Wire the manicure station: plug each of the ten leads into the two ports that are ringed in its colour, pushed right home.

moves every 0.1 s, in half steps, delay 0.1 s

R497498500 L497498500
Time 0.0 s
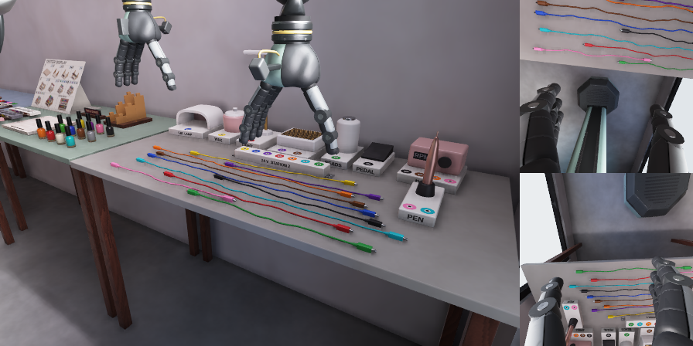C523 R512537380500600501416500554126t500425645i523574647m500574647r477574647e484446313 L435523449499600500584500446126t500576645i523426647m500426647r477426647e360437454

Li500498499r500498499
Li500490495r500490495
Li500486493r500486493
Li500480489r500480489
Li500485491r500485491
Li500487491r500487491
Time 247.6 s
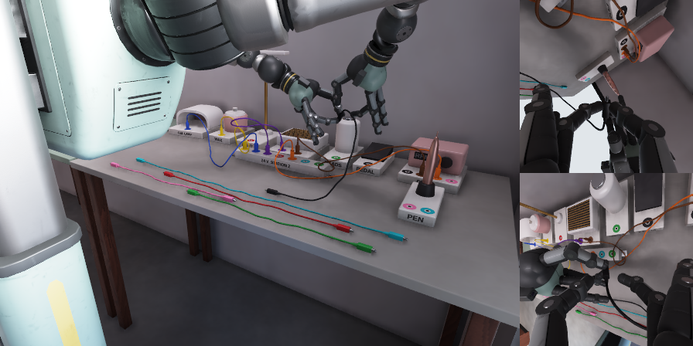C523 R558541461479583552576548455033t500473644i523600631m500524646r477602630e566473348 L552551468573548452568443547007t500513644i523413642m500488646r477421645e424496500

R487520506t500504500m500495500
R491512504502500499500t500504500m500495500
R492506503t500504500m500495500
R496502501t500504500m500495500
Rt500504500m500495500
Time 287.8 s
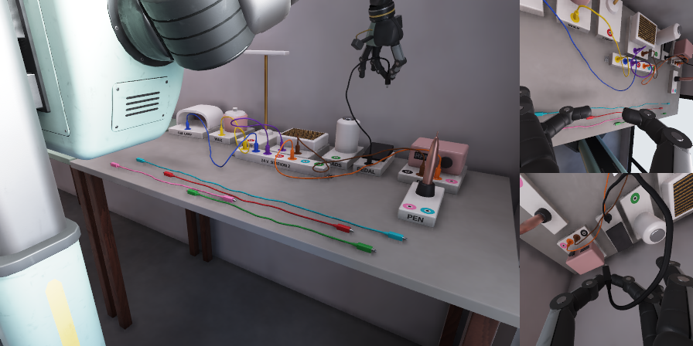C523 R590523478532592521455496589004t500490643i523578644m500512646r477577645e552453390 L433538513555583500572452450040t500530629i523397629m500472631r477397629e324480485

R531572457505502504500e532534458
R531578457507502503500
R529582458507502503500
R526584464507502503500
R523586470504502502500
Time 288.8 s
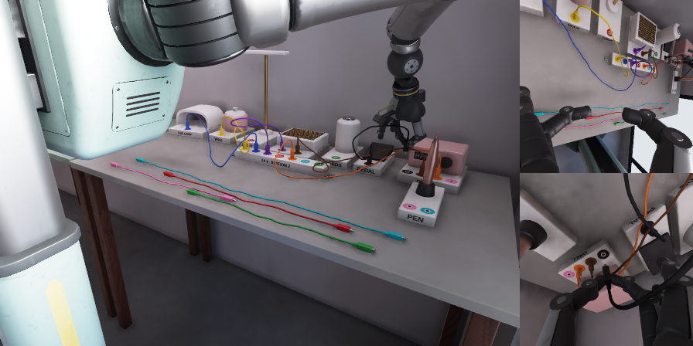C523 R604569463530592527458488590004t500490643i523578644m500512646r477577645e566478376 L434538513555583500572452450040t500530629i523397629m500472631r477397629e324480485

R519534509
R519522509
R516510509
R511502505
R506500501
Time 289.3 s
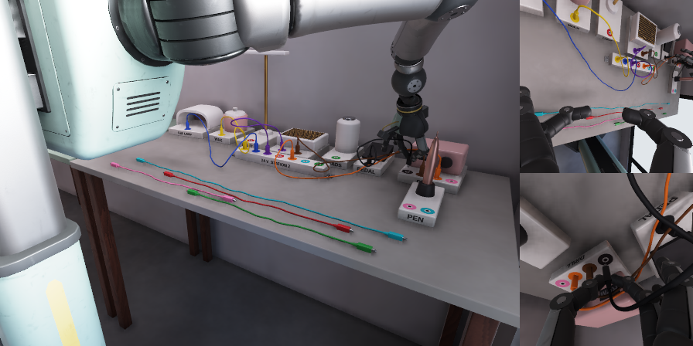C523 R608576465530592527458488590004t500490643i523578644m500512646r477577645e565481380 L434538513555583500572452450040t500530629i523397629m500472631r477397629e324480485

R503498500
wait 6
R499498498
hold
hold
Lt500501502m500498502
Lt500511511m500488510
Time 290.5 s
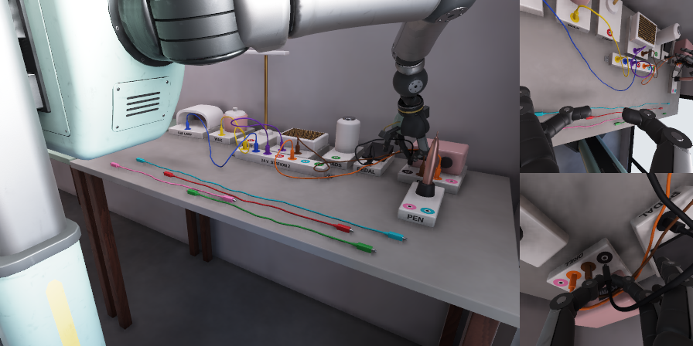C523 R609577466530591527458488590004t500490643i523578644m500512646r477577645e565482381 L433538513555583500572452450041t500530630i523397629m500472631r477397629e324480485

R499498498 Lt500527517m500472516
Lt500537514m500465514
Lt500534506m500471506
Lt500523499m500480500
hold
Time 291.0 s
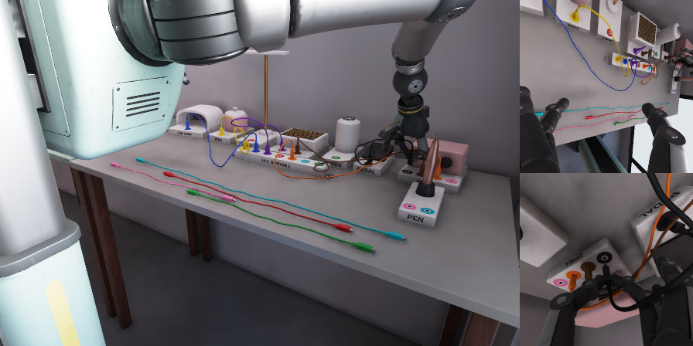C523 R609577466530591527458488590004t500490643i523578644m500512646r477577645e565482381 L433538513555583500572452450117t500568647i523397629m500434648r477397629e324480485

Lt500505499
hold
R497502500 Lt500494500m500504500
R496510498 Lt500490500m500508500
R496514498500500503500 Lt500489500m500511500
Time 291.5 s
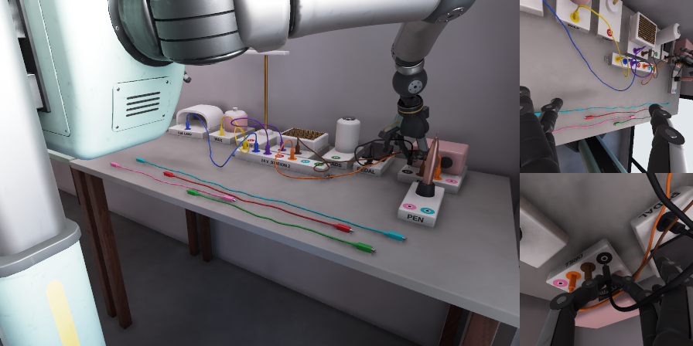C523 R608578466530591527458488590004t500490643i523578644m500512646r477577645e565482381 L433538513555583500572452450122t500570646i523397629m500431647r477397629e324480485

R496512498 Lt500490499m500511500
R497510500500500500500 Lt500492500m500510500
R499510498 Lt500493500m500510500
R500512497 Lt500494500m500511500
R499514496 Lt500494500m500512500
